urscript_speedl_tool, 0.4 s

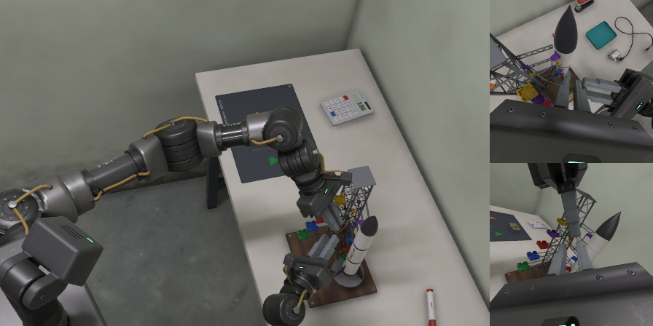R 285 1318 682, 55 0 84, 64 -65 -41, 19. L 299 1292 715, 52 79 -34, -54 0 -84, 9. Base. Camera 1553, 5 83 56, 100 -6 0

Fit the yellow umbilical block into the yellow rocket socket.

speedl(in_tool([-0.001, 0.000, 0.011, 0.01, -0.02, 0.00]), a=5) # right
rq_move(210) # right
speedl(in_tool([0.000, 0.001, 0.000, 0.00, 0.00, 0.00]), a=5) # left
rq_move(236) # left
set_base([0.000, 0.000, 0.000])
